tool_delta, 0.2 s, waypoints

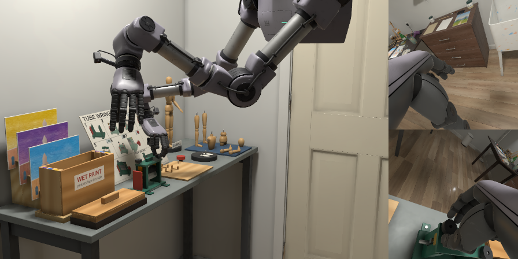R -136 473 1892, -1 100 -1, 69 0 -73, 29, tips 15 25 125, 22 69 125, 5 68 125, -11 40 65, -27 38 59. L -190 228 1225, -12 99 -2, -15 0 99, 96, tips 15 12 123, 26 -105 124, 5 -106 125, -16 -106 122, -40 -102 103. Base. Camera 601, 0 20 98, 100 0 0

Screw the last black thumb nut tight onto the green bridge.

R500501501500502484499t500500500i500500500r500500500l500500500 L500500500500500500500t500500500 B500500500
